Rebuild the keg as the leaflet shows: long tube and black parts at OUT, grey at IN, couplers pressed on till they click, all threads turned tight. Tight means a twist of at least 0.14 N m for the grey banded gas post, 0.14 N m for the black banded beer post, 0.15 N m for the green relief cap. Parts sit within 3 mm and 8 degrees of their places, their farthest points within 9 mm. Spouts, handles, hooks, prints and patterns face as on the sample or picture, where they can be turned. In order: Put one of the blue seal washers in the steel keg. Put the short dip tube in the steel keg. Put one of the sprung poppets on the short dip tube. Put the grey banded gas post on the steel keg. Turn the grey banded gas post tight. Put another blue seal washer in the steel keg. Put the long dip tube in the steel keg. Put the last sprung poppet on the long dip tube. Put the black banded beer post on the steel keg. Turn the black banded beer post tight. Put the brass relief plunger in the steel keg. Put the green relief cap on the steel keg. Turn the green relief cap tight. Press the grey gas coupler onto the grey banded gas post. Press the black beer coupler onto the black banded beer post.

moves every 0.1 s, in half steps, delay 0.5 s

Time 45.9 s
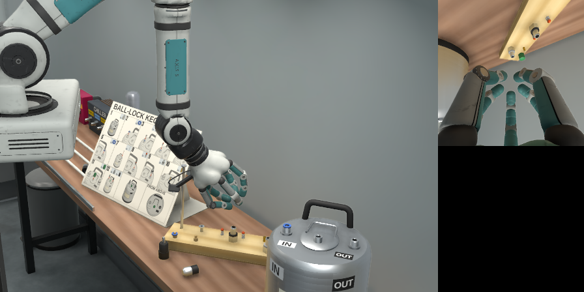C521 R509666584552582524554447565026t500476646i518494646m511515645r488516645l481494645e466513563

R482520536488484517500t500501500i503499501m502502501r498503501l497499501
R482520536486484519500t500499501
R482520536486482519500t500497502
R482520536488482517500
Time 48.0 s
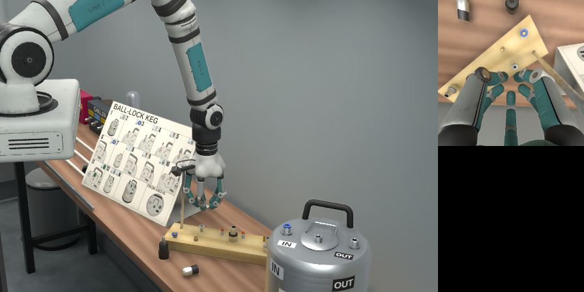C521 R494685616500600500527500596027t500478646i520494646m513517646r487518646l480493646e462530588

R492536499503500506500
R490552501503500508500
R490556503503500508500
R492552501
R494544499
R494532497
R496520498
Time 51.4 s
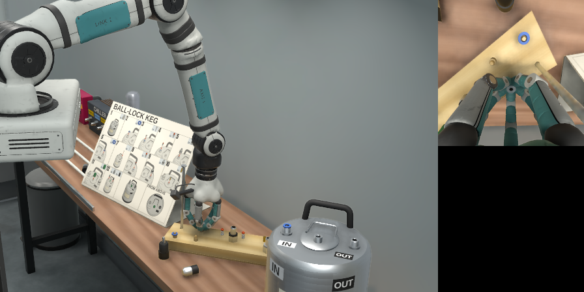C521 R491701617494600502527500596006t500490646i510497645m507509645r493509645l490497645e466543590

R535438436498498498500
R539444422500496500500
R539450418t500504498i496502498r503496498
R537452418498498500500
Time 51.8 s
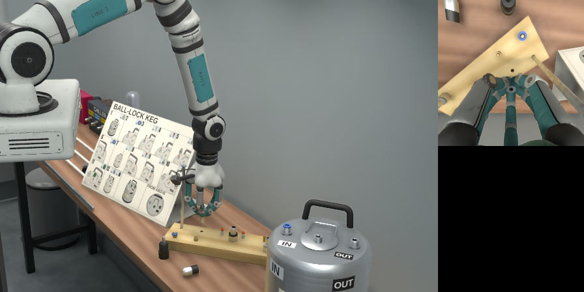C521 R493688614499600501527500596006t500490646i510497645m507509645r493509645l490497645e463531587

R537450418498496500500t500505497i495502497r504495497l503501499
R537450418i494502496m497496498r505494496l504501498
R537452418500498500500i495502497m498497498r504495496l503501498
R537452418i495502497m497496498r505494496l504501498
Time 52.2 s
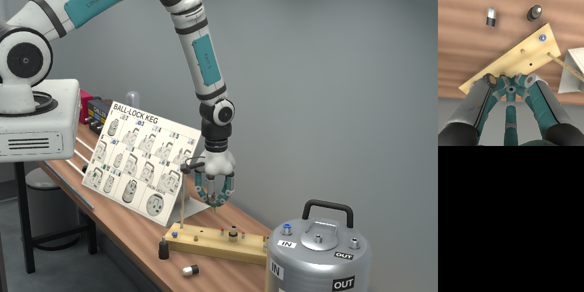C521 R502675599500600501525499597006t500490646i510497645m507509645r493509645l490497645e465520575

R539452418498498500500i494502497r505493496
R539452418498496500500t500505497
R537452418
R537450418500498498500
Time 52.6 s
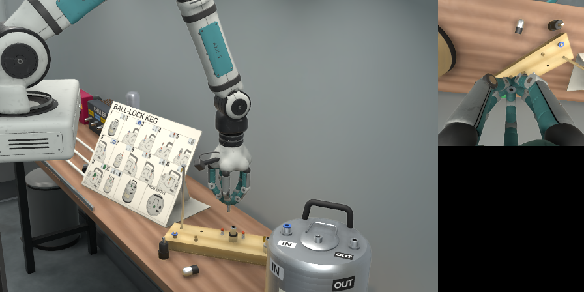C521 R511664580500600500523500597005t500491645i510497644m507509645r494509645l490497645e466512561

R537450418
R537452418500498500500t500503499i497502498m499498499r503495497l501500500
R537452418498496500500
R537452418498496500500t500503498m499499499
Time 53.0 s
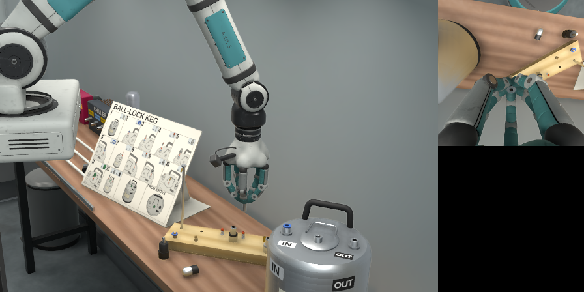C521 R521653560500600500521500598005t500491645i510497645m507509645r494509646l490497645e465506549

R537452422l502501499
R532458431500498500500
R527466443
R519476460
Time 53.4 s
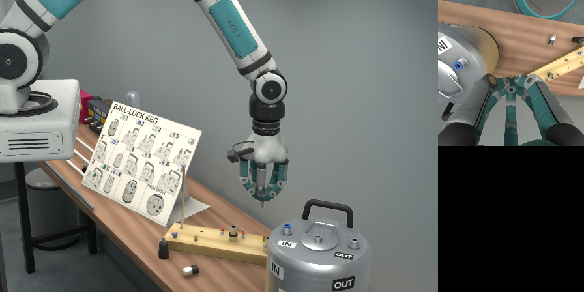C521 R529643544500600500519500598005t500490646i510497645m507509646r493509646l489497646e463503539

R509484475
R503492488
hold
hold
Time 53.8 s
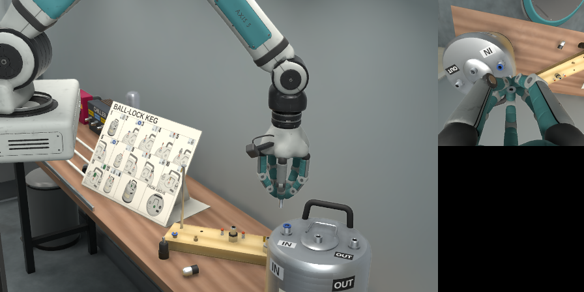C521 R536634529500600501517499599006t500490645i510497645m507509645r493509646l489497646e462502532

hold
hold
hold
R496498500i496501498r504495496
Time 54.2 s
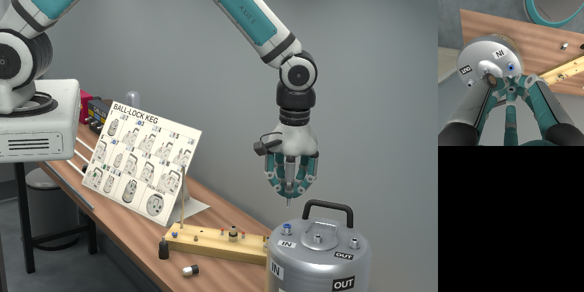C521 R538632526500600500517500598006t500490645i510497645m507509645r493509646l489497646e462502530

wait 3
R498516498
R498534498
R500538498
R500532500
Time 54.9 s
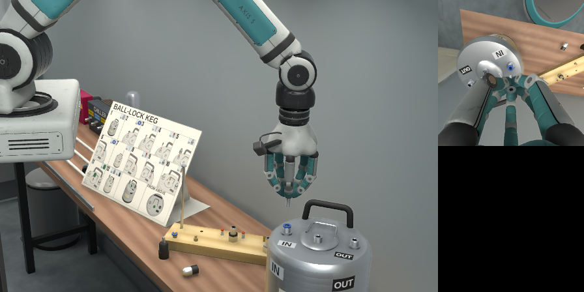C521 R538632526500600500517500598006t500490645i510497645m507509645r493509645l490497646e461502530

R498524500
R496518500
R496512498
R498508498
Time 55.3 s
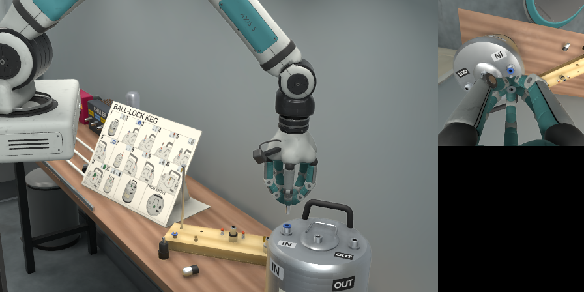C521 R538638525500600500517500598006t500490645i510497645m507509645r494509645l490497646e465505530

R500508500
R498508500
Ri495502497m498498499r504495496
Rt499504498r505494496l502502499
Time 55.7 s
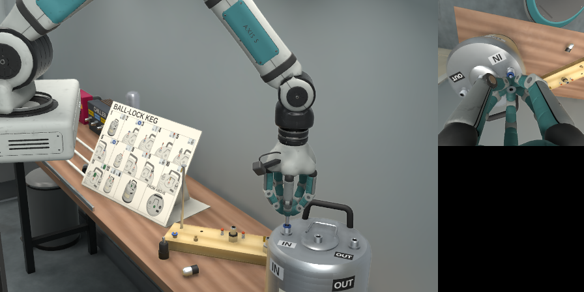C521 R538643525500600500517500598006t500490645i510497645m507509645r494509645l490497646e467507530

Ri494503496m498497498l503502498
Rt499505497m497497498r505493495
R496504500t499506497i492504495m496495497r506491494l505502497
R496508500t499510494i487505491m493490493r510487490l511503493
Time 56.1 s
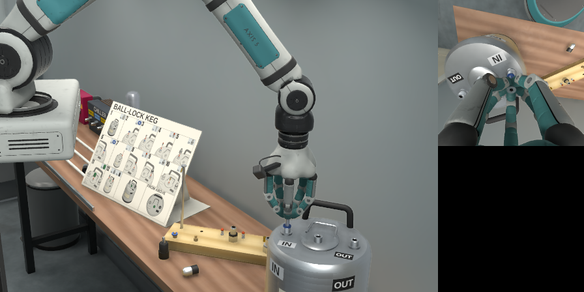C521 R538644526500600500517500598005t500490645i510497645m507509645r494509645l490497645e468508530

R496512498t499510494i486505490r510486489
R498514498t499510494m493490493l511503493
R498514498t499510494
R496512498t499510494r510486489
R496510498t499510494
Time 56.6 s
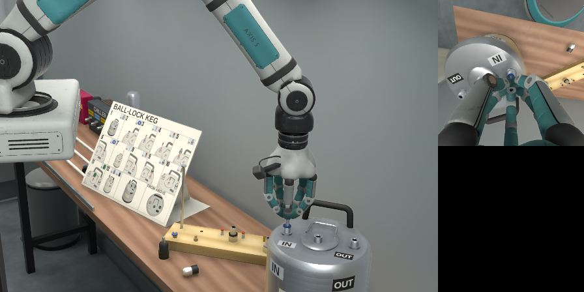C521 R538645526500600500517500598004t500491645i509497644m506509645r494509645l490498645e468508530

R496508500
hold
hold
hold
